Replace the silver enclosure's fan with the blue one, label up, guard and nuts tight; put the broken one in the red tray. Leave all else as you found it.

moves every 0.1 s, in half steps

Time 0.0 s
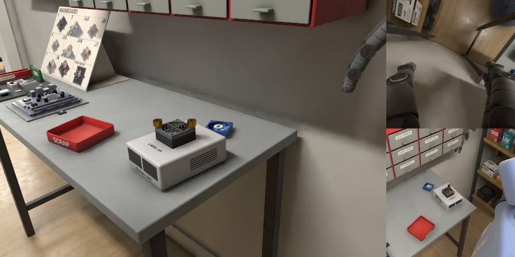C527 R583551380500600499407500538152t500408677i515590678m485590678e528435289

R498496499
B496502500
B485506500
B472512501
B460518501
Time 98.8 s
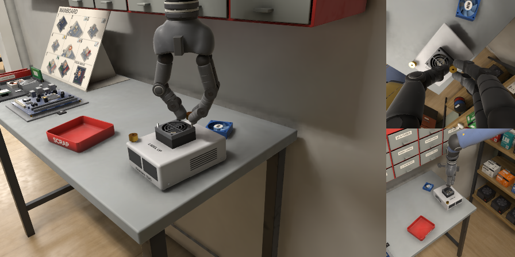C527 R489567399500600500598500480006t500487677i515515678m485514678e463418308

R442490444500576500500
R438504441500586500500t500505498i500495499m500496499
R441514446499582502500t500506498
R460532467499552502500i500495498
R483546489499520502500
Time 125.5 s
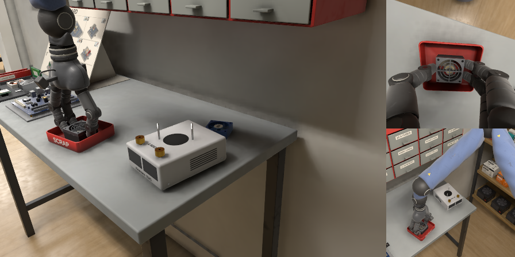C527 R417592438499600501416498555059t500456677i515538679m485538679e465445358

Rt500497500i500504500m500504500
Rt500498500i500505500m500505500
Rt500501500
Ri500502499m500502499
Ri500500499
hold
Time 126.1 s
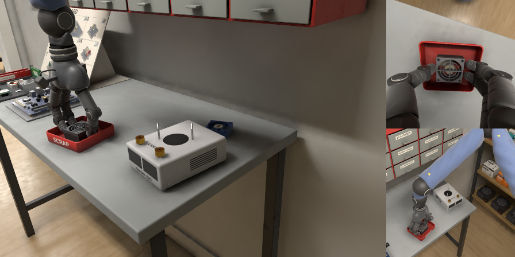C527 R417592438499600501416498555065t500455677i515543678m485543678e465445358

hold
R497474500t500493500i500508500m500507500
R497446500e499478479
R497414497e497464466
R504400495e496458458
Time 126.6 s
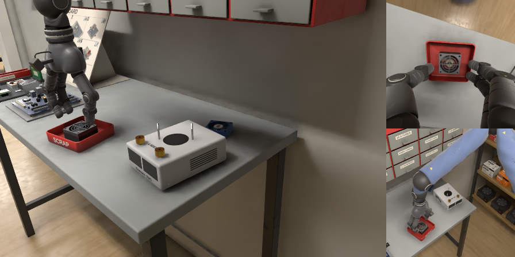C527 R417579438499600501416498555078t500449677i515550678m485549678e464440354

R532406493504500498500i500501500e506464440
R564426488509498495500e521480421
R592458483514498493500e536504410
R607486480516500493500e544524406
R612498478516500493500e547536406
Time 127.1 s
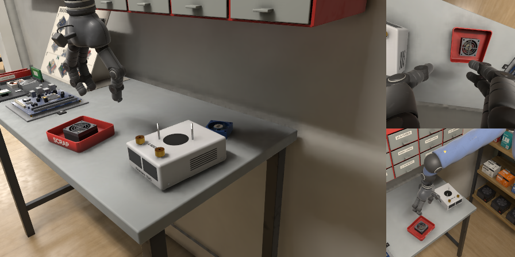C527 R440567435502599513416495554079t500449677i515550678m485550678e471436332

R612498478518498491500
R612498478519498490500
R612498478519498490500
R612498478517498488500
R612498478517500488500e531564409
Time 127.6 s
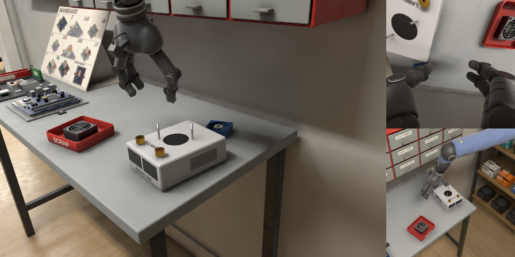C527 R471567429509595529414493551079t500449677i515550678m485550678e480447305

R612498478518500491500
R613500479518500491500
R611506485519500490500
R603516495516500490500
R574540517511500493500
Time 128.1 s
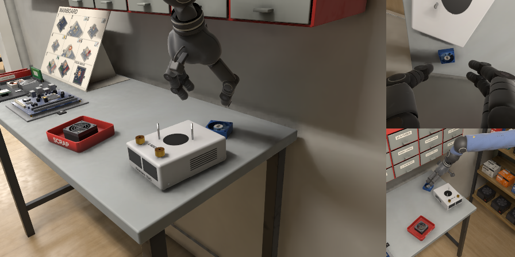C527 R500570427515589543413491549079t500449677i515550678m485550678e486465284

R543560539e509520539
R518560535
R505544519503500497500
R499520504503500497500
R496502499
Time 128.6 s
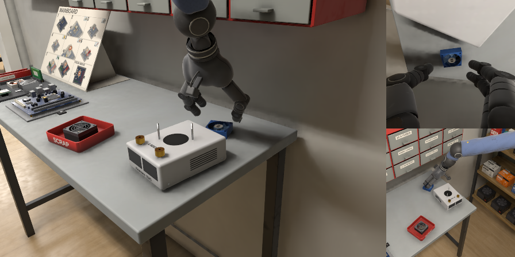C527 R505582432516588544413491549079t500449677i515550678m485550678e487467291

hold
hold
hold
hold
hold
R502512507
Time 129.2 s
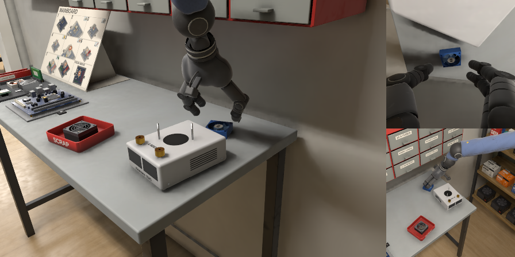C527 R504582433516588544413492549079t500449677i515550678m485550678e487467292

R503530515
R505540519
R505538519
R504532517
R503522513
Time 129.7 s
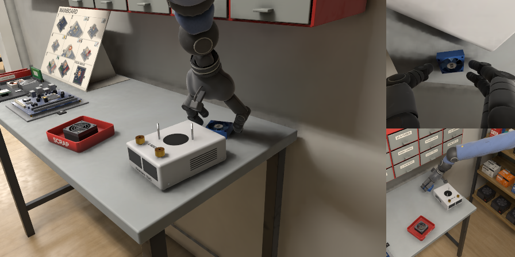C527 R506592438516589544413492549079t500449677i515550678m485550678e488468301

R501510506
hold
hold
Rt500511500i500488500m500499500
Rt500518499i500487500
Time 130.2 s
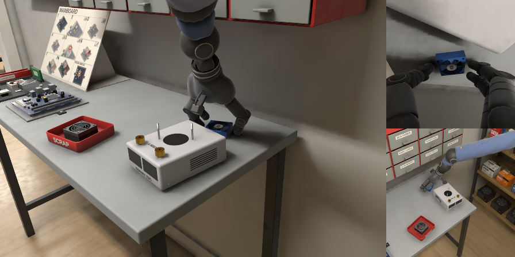C527 R507594439516588544413492548072t500453677i515546678m485550678e488468302

Rt500521498i500487500
Ri500490500
Rt500506499i500488499
Rt500502500i500487499
Rt500500501
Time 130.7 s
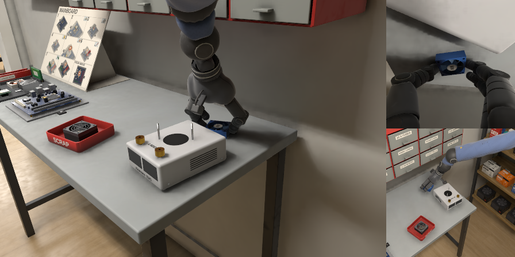C527 R507594439516588544413491548059t500463677i515539679m485549678e488468302

Rt500499500
hold
hold
hold
R494474492
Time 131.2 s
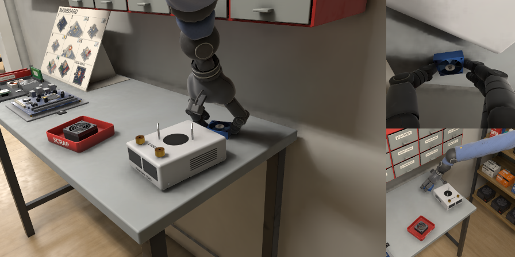C527 R507593438516588544413492549061t500459677i515536679m485549678e488468302

R491448482
R485422464
R477410447e498506421
R473406439
R470408436499504502500
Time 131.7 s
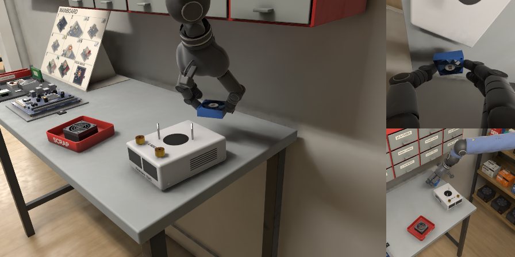C527 R502572426516588545413491549061t500459677i515536679m485549678e487469284

R455426429497522503500
R439450421496540502500
R427472419497552500500
R425488425500558500500e496484499
R439498439500550500500e497476513
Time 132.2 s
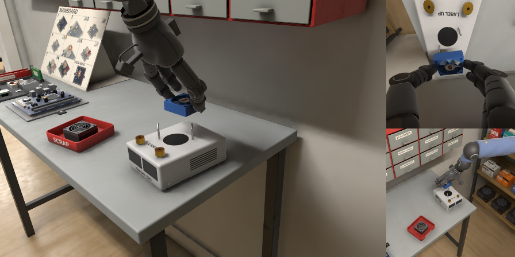C527 R486563406532588535440490579061t500459677i515536679m485549678e486470272

R458500457500536500500e496474517
R478498476e497486510
R489496491497506500500e501496506
Re502502504
R497498500
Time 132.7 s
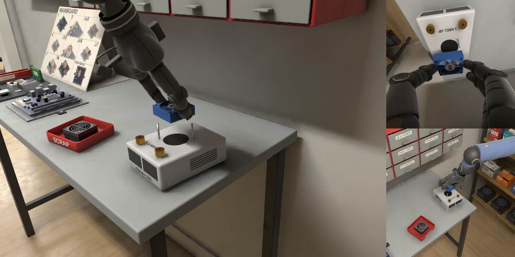C527 R482563401536588531450491586061t500459677i515536679m485549678e485465275

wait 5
R497496500
hold
hold
R495512503501500498500
R495524506503500497500
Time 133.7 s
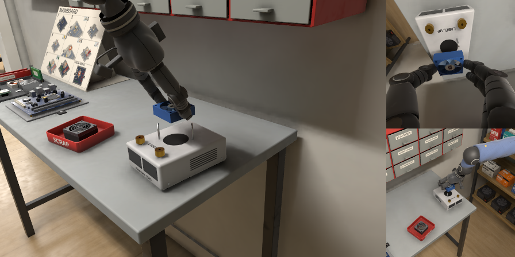C527 R482565402536588531450491586061t500459677i515536679m485549678e485465276

R497518503
hold
hold
hold
hold
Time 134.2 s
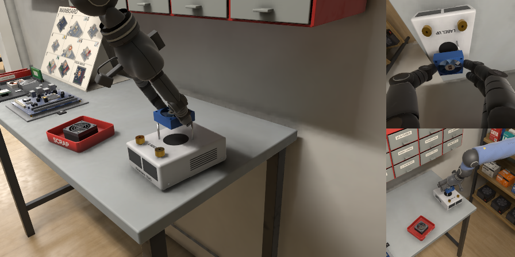C527 R482567402537587531450491586061t500459677i515536679m485549678e485465277

R497502500
R496508499
R497510497
R498508499
hold
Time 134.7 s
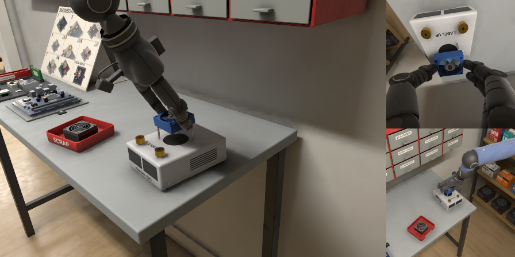C527 R482570402537587531450491586061t500459677i515536679m485549678e485466278

R498500499
R498498499500502500500
hold
hold
R497506500
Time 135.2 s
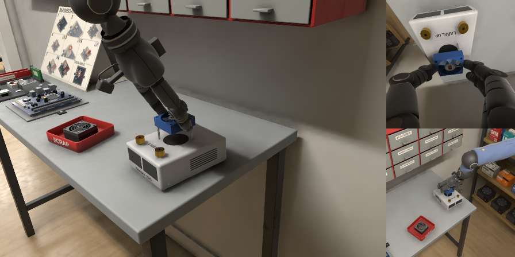C527 R482570402537587531450491586061t500459677i515535679m485549678e485465278

R496516499
R498522499
R498522499
R496522499
R497518500
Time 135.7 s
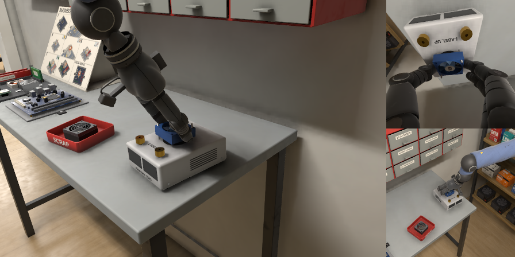C527 R482577402537587531450491586062t500458677i515535679m485549678e486467280

hold
R498500499
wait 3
R497496500t500502500i500497500
R497494500t500501500i500500501
Rt500498500i500502500m500502500
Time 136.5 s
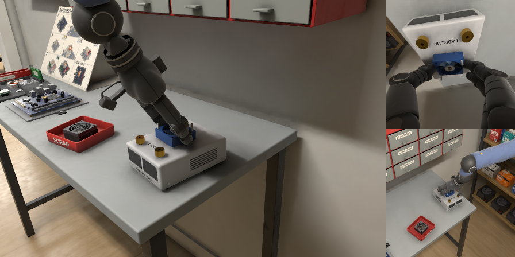C527 R482578402537587531450491586062t500458677i515536679m485549678e486467280

Rt500497500i500503500m500503500
Rt500496500i500504499m500505500
Rt500496500i500504500
Ri500509499m500501500
Rm500497500
